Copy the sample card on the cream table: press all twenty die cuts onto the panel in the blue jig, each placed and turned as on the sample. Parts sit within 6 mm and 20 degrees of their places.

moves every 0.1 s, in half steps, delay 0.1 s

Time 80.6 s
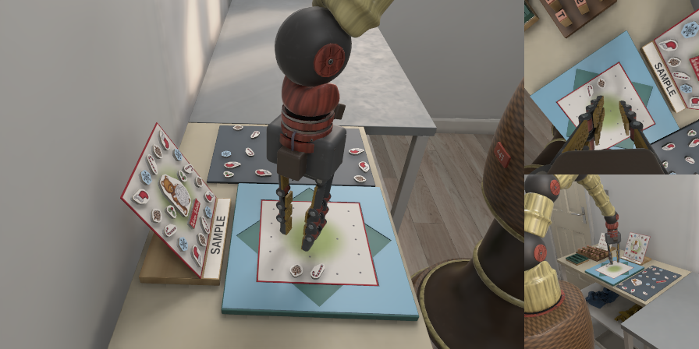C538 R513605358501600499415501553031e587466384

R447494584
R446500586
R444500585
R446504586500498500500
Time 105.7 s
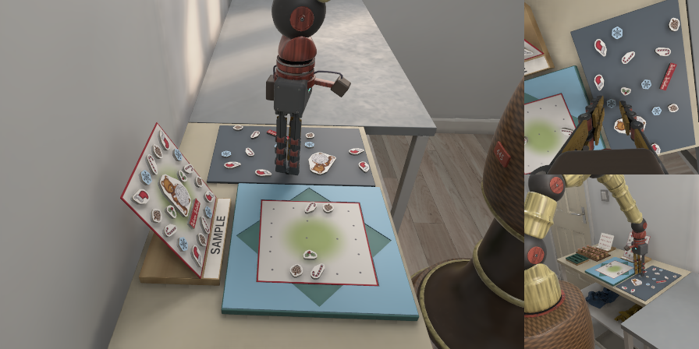C538 R515612407500600500528500596032e585464410

R502506501
R502500501
hold
hold
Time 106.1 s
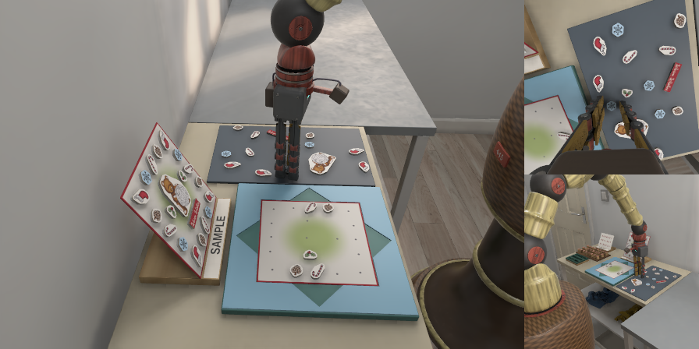C538 R514614407500600500528500596032e584466410

hold
hold
hold
hold
R501480503
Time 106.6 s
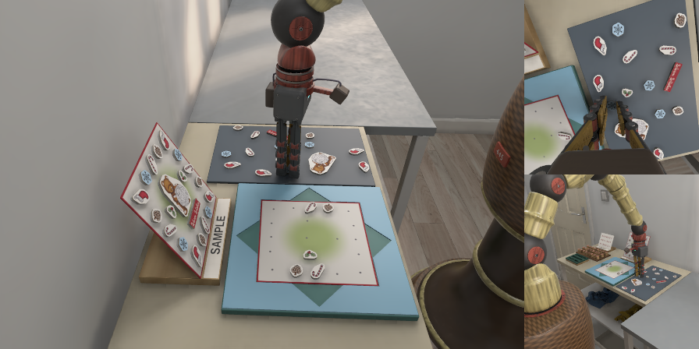C538 R514614407500600500528500596019e584466410

R503464499
R502458479497502501500
R503468454498502499500
R500476429500502500500
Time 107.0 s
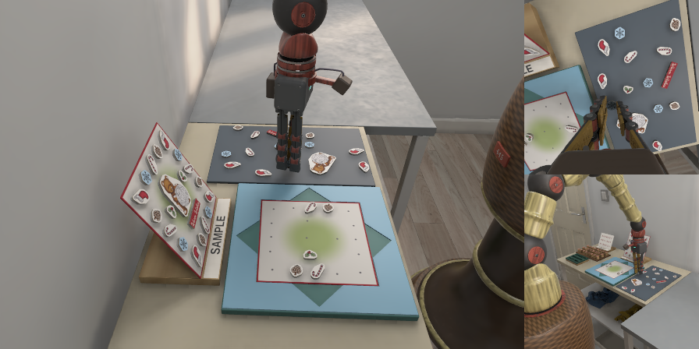C538 R515608404500600499529501596019e586462410

R499482416500504500500
R500494409500504500500
R502506415498504499500
R503512432
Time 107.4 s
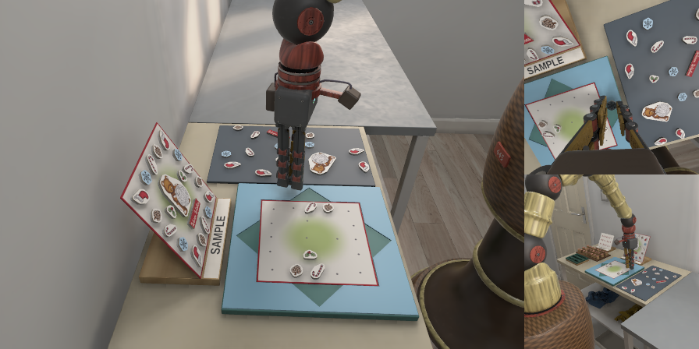C538 R514606387500600500531500595019e587462401

R504510457
R501504481
hold
hold
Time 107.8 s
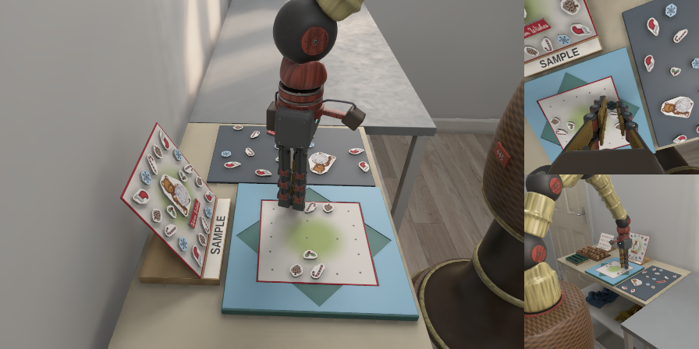C538 R514609378500600499532501595019e586464395

hold
R504504500
R504512500
R504514501
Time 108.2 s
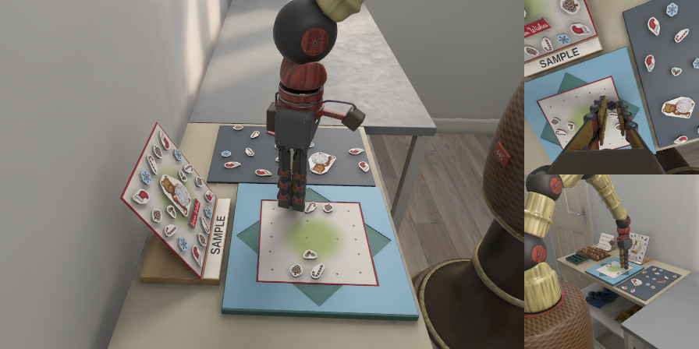C538 R514610378500600499532501595019e586465395

R502510501500500500510
R502504501500500500509
R504500501
hold
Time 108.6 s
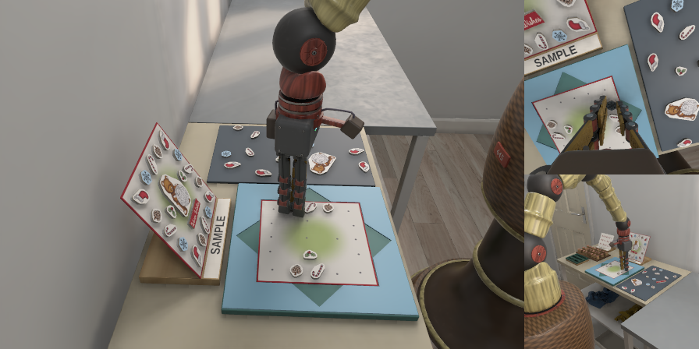C538 R514612378501600499532501595020e585467395

hold
hold
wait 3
R501488503
R501480498
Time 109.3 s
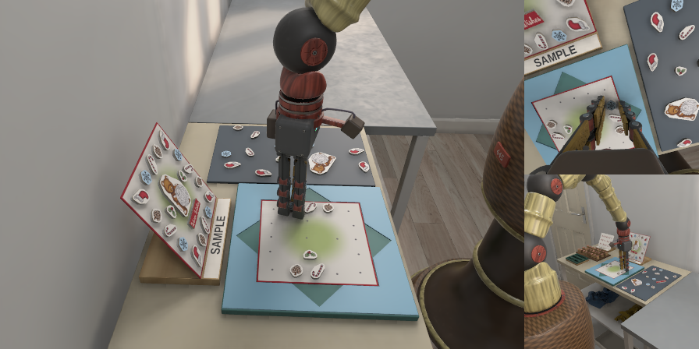C538 R514612378501600499532501595028e585466395

R495482485
R492494471
R493508475
R496512490
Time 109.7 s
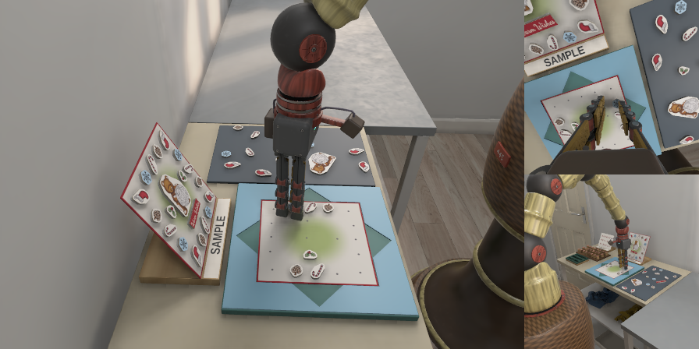C538 R513610374501600499532501595028e585466393

R502508501
R503504503499500502500
hold
hold
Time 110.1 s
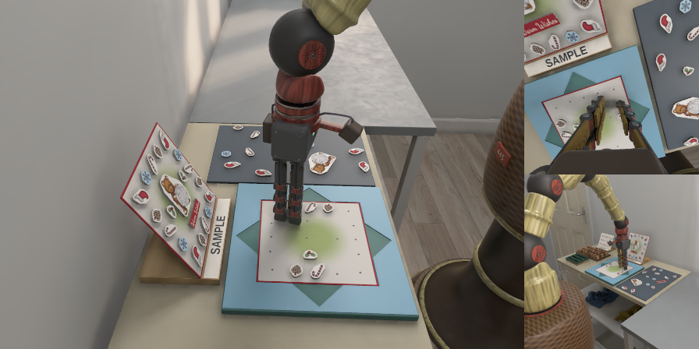C538 R513611374500600499532500595028e585468392

R502490501
R501474507498498499503
R501466529499496502500
R503470557499492502500
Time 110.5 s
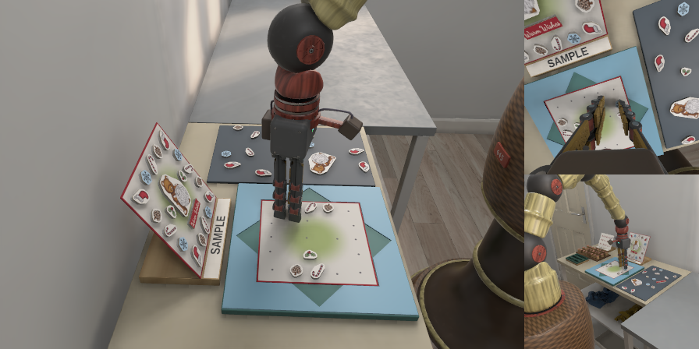C538 R512609375501600499531501595029e585466392

R501476582500488500500
R500482597500484500500
R497490604500482500500
R501500606500482500500
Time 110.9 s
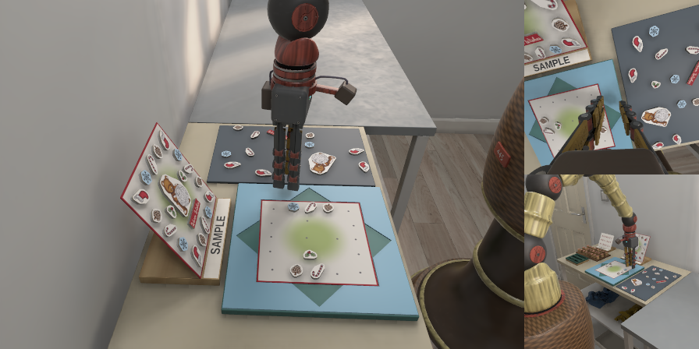C538 R512605392500600499522501597031e587462401

R501510604500484500500
R501518600500484500500
R501518578502488501500
R501512552
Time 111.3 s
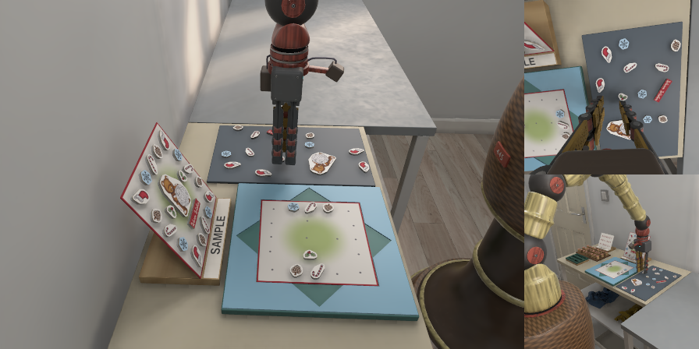C538 R512608414500600498510502600031e585463414

R501504524502498501500
hold
hold
R502496501
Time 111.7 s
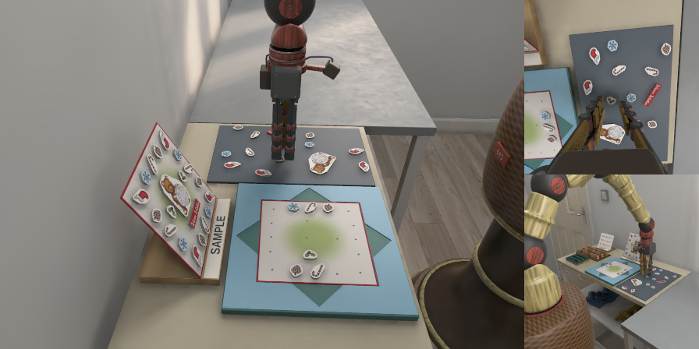C538 R512609417500600499509501600031e585464416

R504498501
R504508501500502500500
R502518501
R502520501
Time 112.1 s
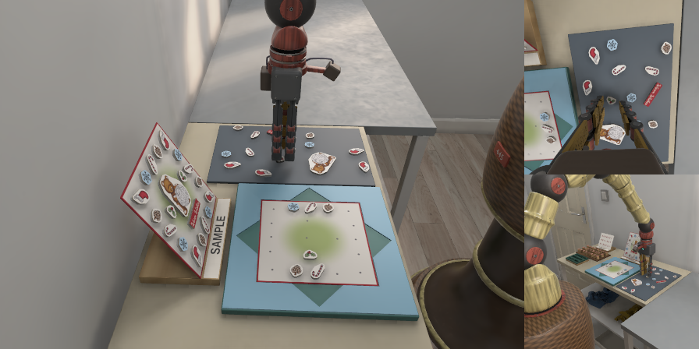C538 R512612417500600499510501600031e584465416

R499514502500500500484
R502506501
R504502501
hold
